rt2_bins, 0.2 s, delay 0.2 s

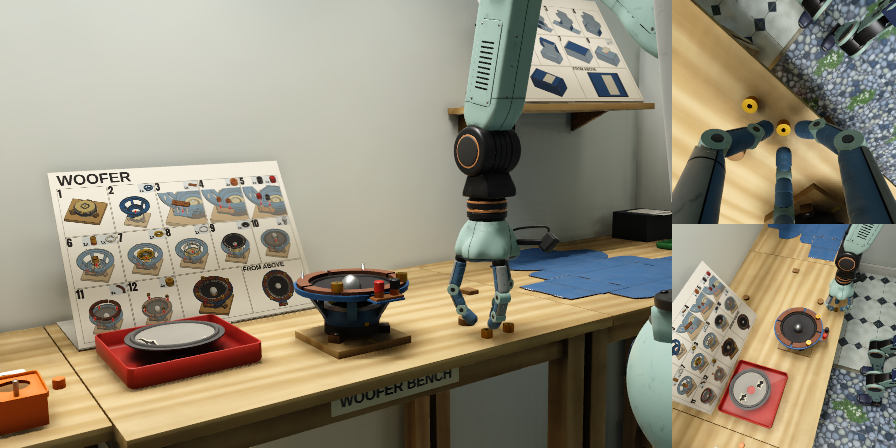R 350 -21 34, 0 0 -100, -15 99 0, 27, tips 0 -21 147, 18 11 147, -19 11 147. Base. Camera -349 746 321, 81 -57 -14, -58 -82 -3

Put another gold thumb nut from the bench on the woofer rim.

0 128 128 126 128 128 128 207 128 128 128 128 128 128 128 128 128 128 128 128
